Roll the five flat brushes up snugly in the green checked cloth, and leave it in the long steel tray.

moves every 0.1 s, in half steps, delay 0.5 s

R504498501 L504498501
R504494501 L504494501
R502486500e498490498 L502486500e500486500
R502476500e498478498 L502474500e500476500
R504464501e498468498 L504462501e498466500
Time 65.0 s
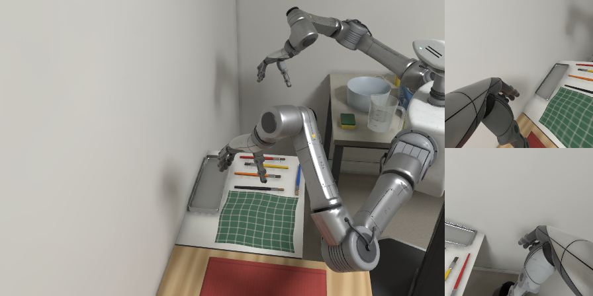C536 R542686608500600500417500555104t509490633i525612635m507613635r489613631e626658650 L507682469500600500583500445104t509510633i525388635m507387635r489387631e566694405

R504454501e498462498 L504454501e498456500
R502446502e497454497 L504446501e500448500
R502450502e497456497 L504448499e500450500
R504456501e498460498 L504454499e500456500
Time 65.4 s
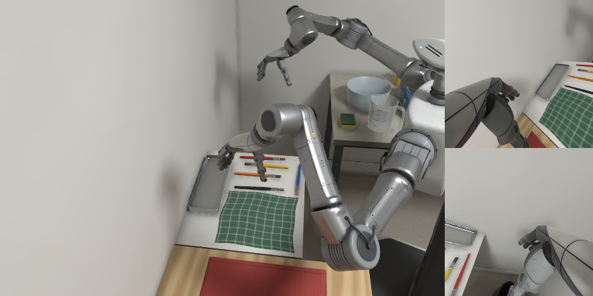C536 R542684608500600500417500555104t509490633i525612635m507613635r489613631e626657650 L507680469500600500583500445104t509510633i525388635m507387635r489387631e566692405

R504458499e498462498 L502458502e500458500
R502460500e498464498 L502460502e500460500
R502460502e498464498 L504460501e498462500
R504460501e498464498 L504460501e500462500
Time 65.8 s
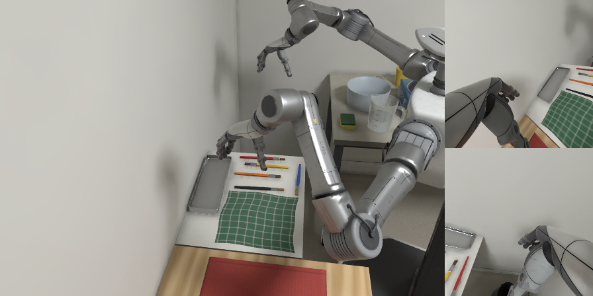C536 R542673608500600500417500555104t509490633i525612635m507613635r489613631e626648650 L507670469500600500583500445104t509510633i525388635m507387635r489387631e566683405

R504462501e498466498 L504462501e500462500
R504464499e498466498 L504464499e500464500
R502462500e498464498 L504460499e500462500
R502460502e498464498 L504458501e498460500
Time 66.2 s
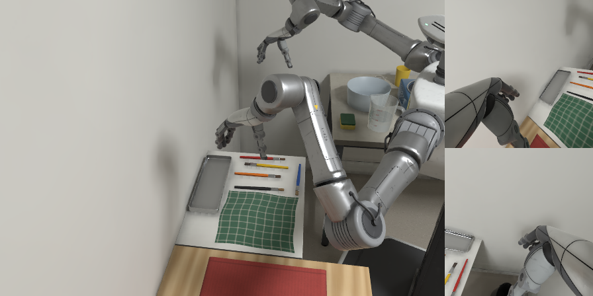C536 R542665608500600500417500555104t509490633i525612635m507613635r489613631e626639650 L507661469500600500583500445104t509510633i525388635m507387635r489387631e566674405

R504460501e498466498 L504460501e498460500
R504462501e498466498 L502462502e500462500
R504462501e496466499 L502462502e500462500
R504458501e496462499 L504458501e500460500
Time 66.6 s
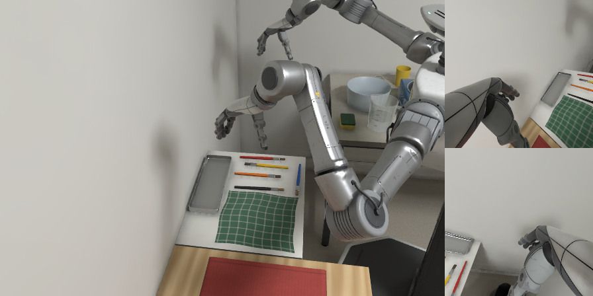C536 R542657608500600500417500555104t509490633i525612635m507613635r489613631e626631650 L507653469500600500583500445104t509510633i525388635m507387635r489387631e566666405

R504460499e498460498 L504460499e500460500
R504468499e498466498 L504466499e500466500
R502480502e496478501 L504478501e500478500
R502490502
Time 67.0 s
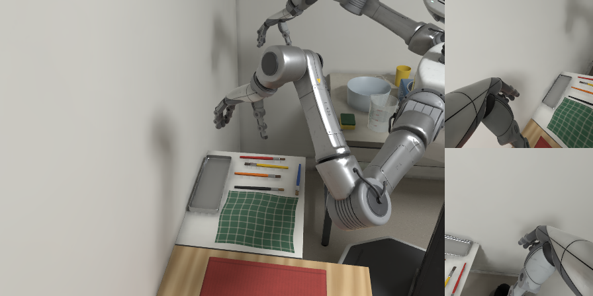C536 R542648608500600500417500555104t509490633i525612635m507613635r489613631e626622650 L507645469500600500583500445104t509510633i525388635m507387635r489387631e566657405

hold
hold
hold
hold
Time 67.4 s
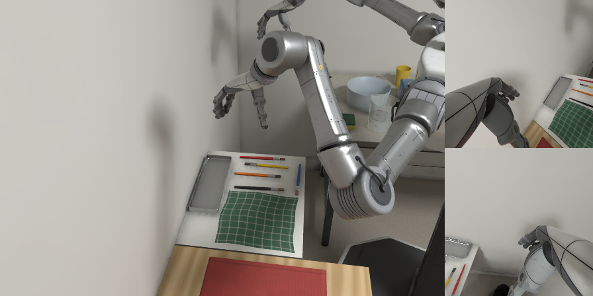C536 R542641608500600500417500555104t509490633i525612635m507613635r489613631e626614650 L507637469500600500583500445104t509510633i525388635m507387635r489387631e566649405

hold
R504500499498500500500
R502506491492498502500
R503514479486494503500e499516504
R505520466478494503500e502520508
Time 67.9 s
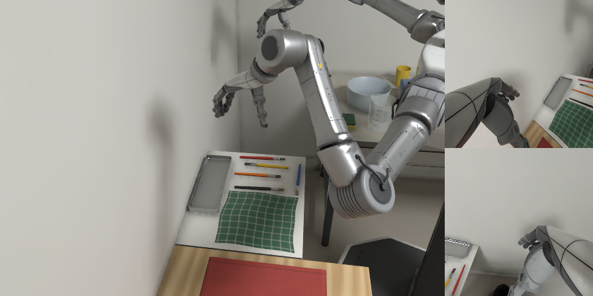C536 R542640608500600500417500555104t509490633i525612635m507613635r489613631e626613650 L507637469500600500583500445104t509510633i525388635m507387635r489387631e566648405

R506524455470492503500e502526510
R507528443460492503500e503536514
R511526432451492503500e506542517
R517520424441492503500e509552521
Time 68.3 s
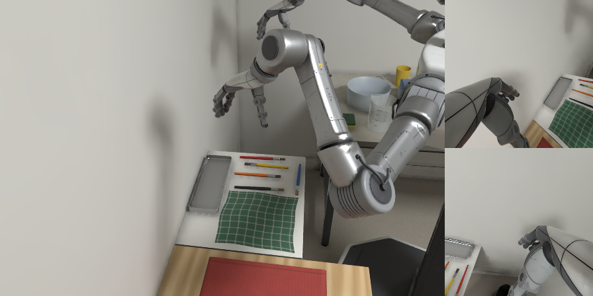C536 R542641606500600496416502554104t509490633i525612635m507613635r489613631e626614651 L507637469500600500583500445104t509510633i525388635m507387635r489387631e566648405

R524512417433496501500e514558524
R529498413421500498500e518564525 L504496501
R534482414412502493500e522570526
R536462426405506489500e526574525
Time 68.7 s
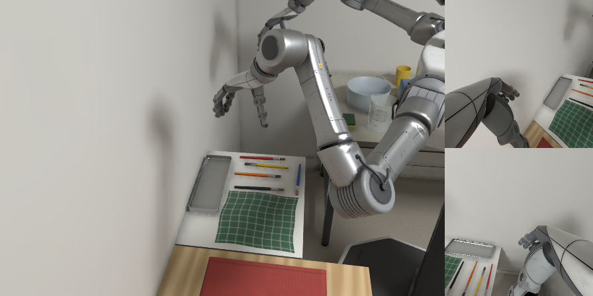C536 R542647594498596471413513547104t509490633i525612635m506613635r489613631e627619653 L507637469500600500583500445104t509510633i525388635m507387635r489387631e566648405

R535440445397512483500e528580522
R530420470389518472500e534580521
R523406501385520463500e542570523
R510404535387522456500e544560521
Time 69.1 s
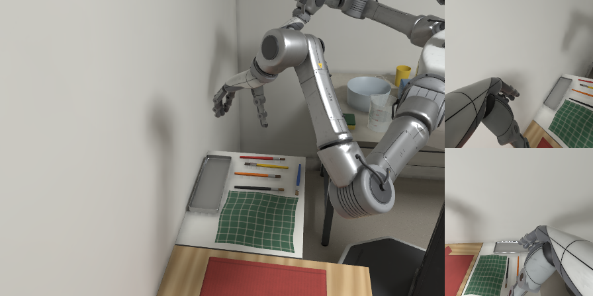C536 R547648573499569427412534533104t509490633i525612635m506613635r489613631e630630658 L507637469500600500583500445104t509510633i525388635m507387635r489387631e566648405

R496416564392524449500e543550519
R479434589397526444500e543542517
R465462607400528439500e542538515
R454496621400530433500e544536514
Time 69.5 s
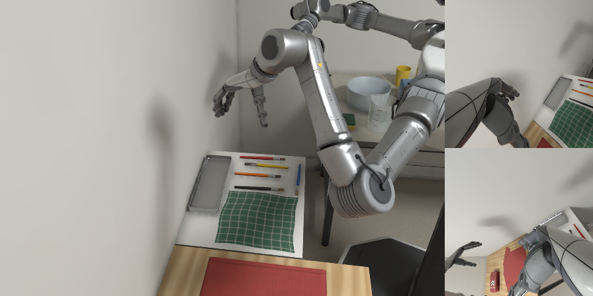C536 R553630561495499400422563503104t509490633i525612635m506613635r489613631e637644663 L507637469500600500583500445104t509510633i525388635m507387635r489387631e566648405

R450536632405534427500
R455578634408536421500
R466614629411538418500e545526510
R484650617419540414500e545520510
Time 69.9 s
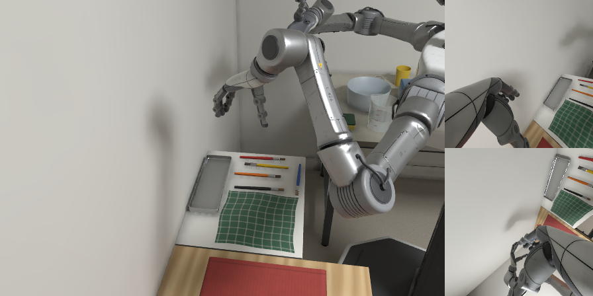C536 R549611578463437432448575459104t509490633i525612635m506613635r489613631e647653668 L507637469500600500583500445104t509510633i525388635m507387635r489387631e566648405

R508680597424540411500e547520510
R534696578430542409500e545516508
R561696560438540410500e543506509
R580684543445534414500e539500508
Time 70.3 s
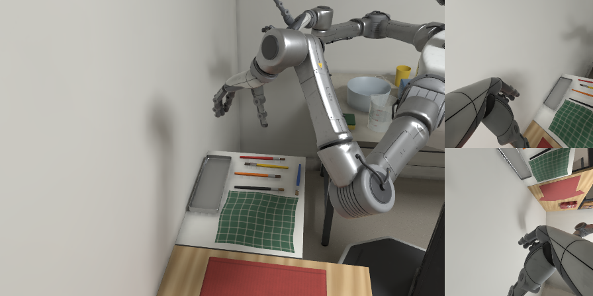C536 R536623609417445494470554421104t509490633i525612635m506613635r489613631e657658672 L507637469500600500583500445104t509510633i525388635m507387635r489387631e566648405

R592664532451532421500e541502507
R594638526455528430500e534500505
R595614519459524438500e534498505
R591592512462520443500e530498503
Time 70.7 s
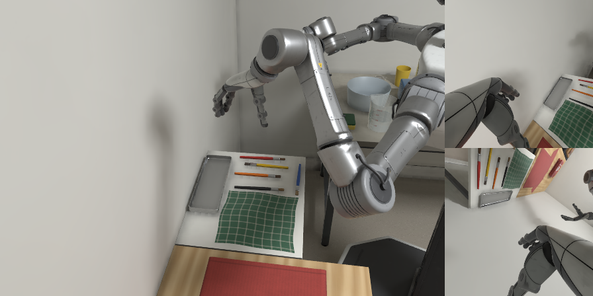C536 R539665630407515534470524408104t509490633i525612635m506613635r489613631e668663674 L507637469500600500583500445104t509510633i525388635m507387635r489387631e566648405

R585574505466518448500e525498502
R582560498467516454500e521498501
R574548493470514460500e521500501
R568536491473512465500e516500500
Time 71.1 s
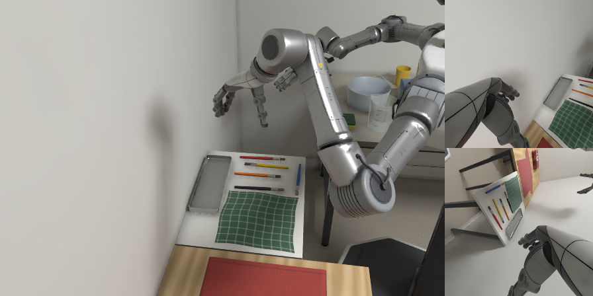C536 R560702637440572535459510409104t509490633i525612635m506613635r489613631e678664675 L507637469500600500583500445104t509510633i525388635m507387635r489387631e566648405

R557524489479508470500e513498501
R547516489482506475500
R537512491485506481500
R527506494489504488500
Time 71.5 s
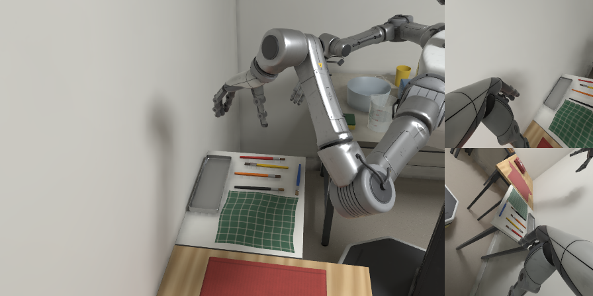C536 R579719636475595518450503413104t509490633i525612635m506613635r489613631e685664675 L507637469500600500583500445104t509510633i525388635m507387635r489387631e566648405

R516502496494502493500
R508500498
hold
hold
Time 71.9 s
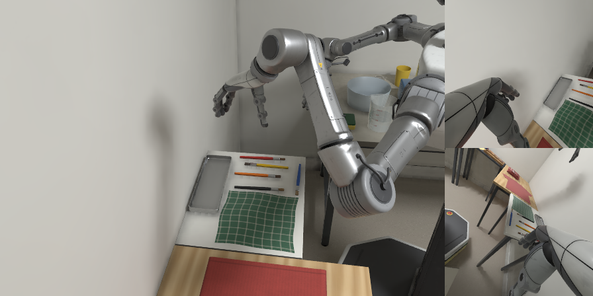C536 R592725633496600504445501416104t509490633i525612635m506613635r489613631e689664676 L507637469500600500583500445104t509510633i525388635m507387635r489387631e566648405

hold
hold
hold
R504498501
hold
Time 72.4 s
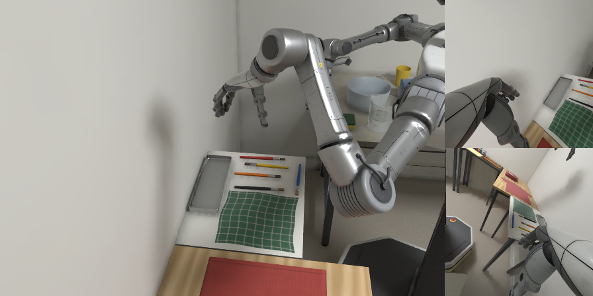C536 R595726632500600500444500417104t509490633i525612635m506613635r489613631e691664676 L507637469500600500583500445104t509510633i525388635m507387635r489387631e566648405

hold
R502498500
B501502506
B502505519
B503510534
B503514548
B504517558
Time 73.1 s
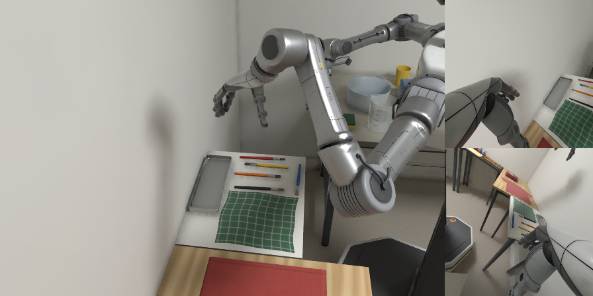C536 R595726632500600500444500417104t509490633i525612635m506613635r489613631e691663676 L507637469500600500583500445104t509510633i525388635m507387635r489387631e566648405

B505519565
B505520569
B505520569
B505518564
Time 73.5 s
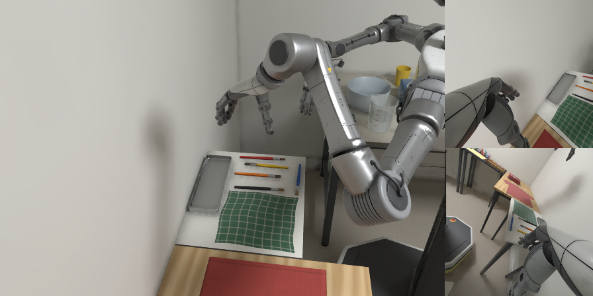C536 R585726625500600500450500413104t509490633i525612635m506613635r489613631e680663675 L509636455500600500587500451104t509510633i525388635m507387635r489387631e571648398

B504516555
B503513544
B502508530
B501504514
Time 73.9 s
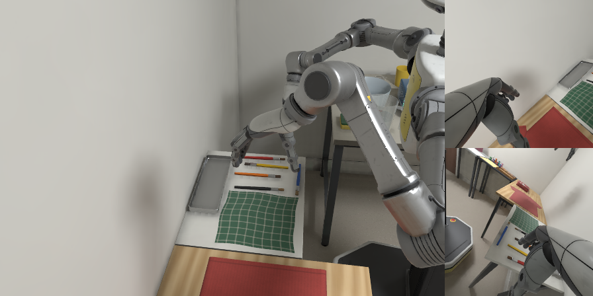C536 R559726598500600500469500405104t509490633i525612635m506613635r489613631e644663667 L519637416500600500595500470104t509510633i525388635m507387635r489387631e591648374

hold
hold
hold
hold
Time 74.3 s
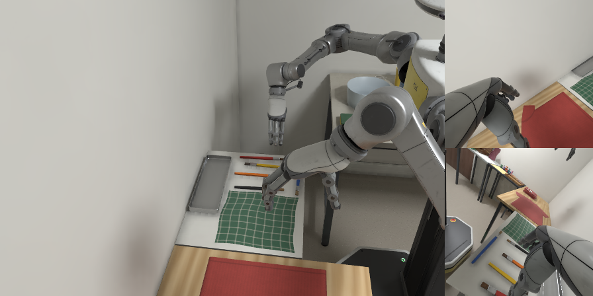C536 R544725574500600501484501401104t509490633i525612635m506613635r489613631e614663655 L533637389500600500599500485104t509510633i525388635m507387635r489387631e611648357

hold
Ri499500500m500496500
Ri497500500m499475496r499483501
Ri494500500m499446477r499454491
